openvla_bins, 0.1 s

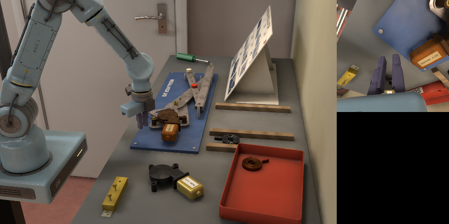R -80 36 1355, 4 89 45, 71 -34 62, 12. Base. Camera 727, -4 -89 -46

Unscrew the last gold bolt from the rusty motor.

133 119 146 127 124 126 44 128 128 128
